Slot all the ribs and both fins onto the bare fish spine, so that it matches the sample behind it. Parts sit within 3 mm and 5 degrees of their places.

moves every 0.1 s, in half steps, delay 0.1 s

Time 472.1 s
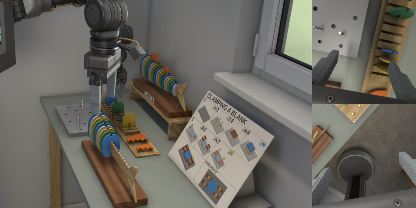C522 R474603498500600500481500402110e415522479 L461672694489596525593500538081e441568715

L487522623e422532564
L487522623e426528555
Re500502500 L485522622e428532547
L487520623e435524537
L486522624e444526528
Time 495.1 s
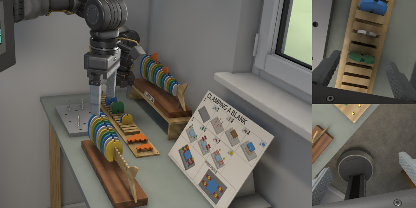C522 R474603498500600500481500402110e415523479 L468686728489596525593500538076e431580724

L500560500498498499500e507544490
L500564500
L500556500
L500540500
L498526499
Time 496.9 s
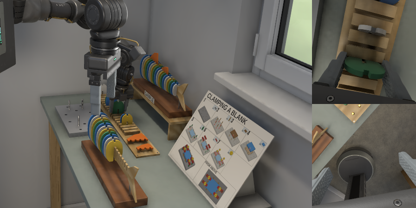C522 R474603498500600500481500402110e415523479 L468701728490596525592500539056e434590720

L501412489
L501396470
L502398450
L503410426
L506426405e533458478
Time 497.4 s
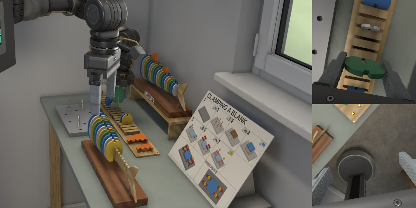C522 R474603499500600500481500402110e415523479 L468682723490596524592499539056e429581725

Re500498500 L507450390e551460458
L507466381e564460442
L506476378e568466433
L506478378e571462423
L506480378e566470419
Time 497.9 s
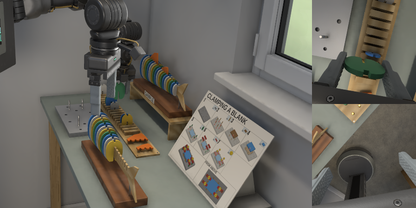C522 R474603498500600500481500402110e415523479 L469670700490596525592500539056e440572716

L506482378e563472415
L505482380e560474404
L507478376e556470403
L506482378e551472396
L508480379500502500500e544474395
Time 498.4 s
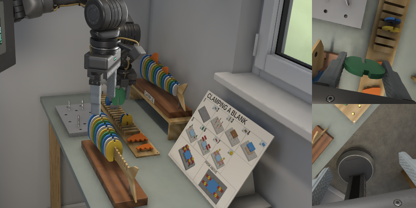C522 R474603499500600500481500402110e415522479 L471665668490596525592500539056e456564695

L508480379e539478388
L506480378
L507480376e525480390
L506482378e517474386
L508482379e511478385
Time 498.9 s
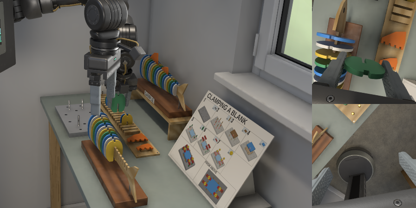C522 R474603498500600500481500402110e415522479 L473660639490596525593500538056e465559668

L506480378e506492387
L506480378e501496389
L505484380e494500388
L506498383e490508388
L505512389e482506387
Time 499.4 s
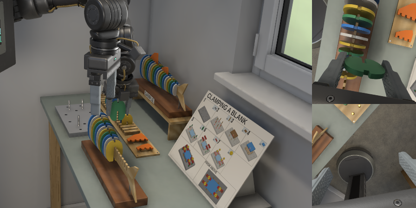C522 R474603498500600500481500402110e415522479 L475656609490596526592500538056e466556641

L504532413e483520403
L505546444e488530434
L501546474e496536467
L502534492
hold
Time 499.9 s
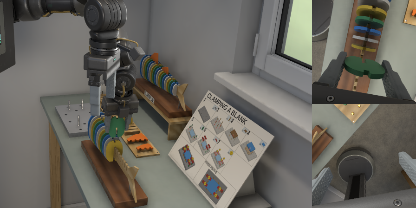C522 R474603498500600500481500402110e415523479 L476663590489596526593500538056e463562620

L499506502
hold
hold
hold
L501510503
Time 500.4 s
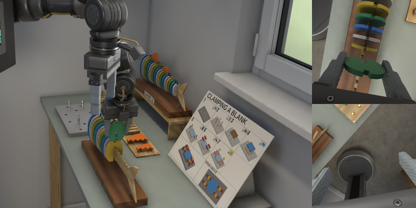C522 R474603498500600500481500402110e415523479 L476665590490596525593500538056e463563620

L501524503500498500500
L501546503
L502560501
L501566498
L501562498
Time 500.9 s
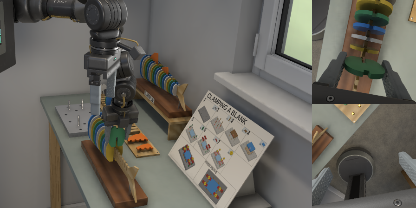C522 R474603498500600500481500402110e415523479 L476671591489596525592500539056e463570619

L500556500
L499546502e499544497
L500536500499500497500e498538504
L500526500
L500514500
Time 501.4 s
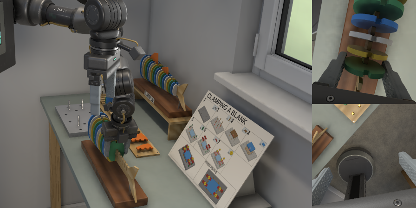C522 R474603498500600500481500402110e415523479 L476685591490596525592500539056e463581618

hold
hold
L500500500500500500517
hold
hold
